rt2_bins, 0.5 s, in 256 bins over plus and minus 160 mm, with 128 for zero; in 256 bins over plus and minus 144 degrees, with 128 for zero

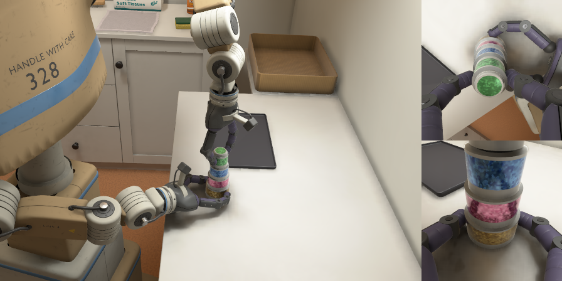R 400 98 838, 55 78 -30, 82 -57 0, 50, tips 0 -34 145, 0 33 146. L 401 100 936, 0 0 -100, -41 -91 0, 29, tips 0 21 145, 0 -25 146. Base. Camera 555 -658 1544, -18 79 -59, 96 26 5

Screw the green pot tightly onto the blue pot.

0 128 128 128 128 128 128 183 128 128 128 128 128 128 128 129 128 128 128 100 180 128 156 140 128 87 149 128 128 128
